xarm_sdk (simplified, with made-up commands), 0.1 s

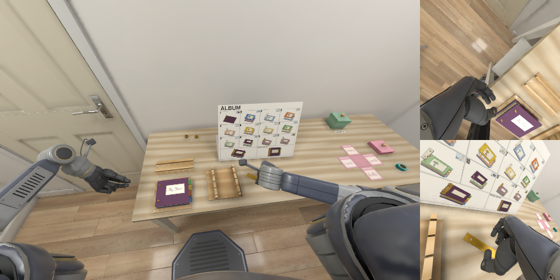R 368 -283 44, -2 2 -100, 77 -64 -3, 18, tips 16 24 107, 17 70 108, 6 44 74, -10 40 66, -21 39 60. L 393 314 99, -16 -86 -48, -2 -49 87, 12, tips 15 -33 124, 23 -61 125, 6 -60 125, -10 -40 66, -21 -39 60. Base. Camera 108 -9 675, 63 -8 -77, -13 -99 0
right.set_servo_cartesian([367.7, -283.2, 43.7, -178.5, -0.2, 50.3])
right.set_gripper_position(164)
right.move_thumb(16.4, 23.6, 106.6)
right.move_index(17.0, 70.5, 107.8)
right.move_middle(6.3, 43.8, 74.0)
right.move_ring(-9.8, 40.5, 66.3)
right.move_little(-21.4, 39.0, 59.8)
left.set_servo_cartesian([393.4, 313.7, 99.2, 118.9, 3.5, -8.4])
left.set_gripper_position(108)
left.move_thumb(14.5, -33.0, 124.1)
left.move_index(23.3, -60.6, 125.3)
left.move_middle(6.1, -59.9, 125.0)
left.move_ring(-9.8, -40.3, 66.1)
left.move_little(-21.4, -39.0, 59.7)
base.move(0.0, 0.0, 0.0)

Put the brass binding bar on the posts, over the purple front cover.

right.set_servo_cartesian([368.4, -288.6, 31.7, -179.8, 0.1, 50.8])
right.set_gripper_position(165)
right.move_thumb(16.5, 23.6, 106.4)
right.move_index(17.0, 70.4, 108.0)
right.move_middle(6.3, 43.8, 74.2)
right.move_ring(-9.9, 40.4, 65.7)
right.move_little(-21.0, 38.9, 59.0)
left.set_gripper_position(109)
left.move_thumb(14.8, -33.8, 124.1)
left.move_middle(6.1, -60.0, 124.9)
left.move_ring(-9.9, -40.5, 65.6)
left.move_little(-20.8, -39.0, 59.1)
base.move(-0.1, 0.0, 0.0)
